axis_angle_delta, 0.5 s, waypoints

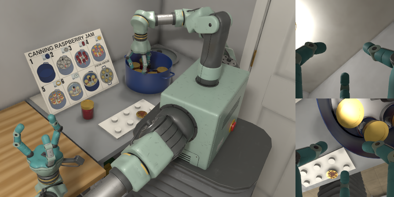R 482 -368 159, -3 -2 -100, -93 -38 3, 68, tips 0 -42 147, 36 21 146, -37 21 146. L 301 391 394, 0 0 100, 11 -99 0, 72, tips 0 43 147, 38 -22 147, -39 -22 147. Base. Camera -213 763 926, 40 -71 -58, -85 -53 6

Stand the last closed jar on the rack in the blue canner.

right position: 5.4 19.0 -1.9; rotation: 0.14 -0.23 0.96 6.0; gripper: 6.8; thumb: 0.0 0.0 0.0; index: 0.0 0.0 0.0; middle: 0.0 0.0 0.0
left position: 0.0 0.1 0.0; gripper: 7.2; thumb: 0.0 -0.1 0.0; index: 0.0 0.0 0.0; middle: 0.1 0.0 0.0
base: 0.0 0.0 0.0
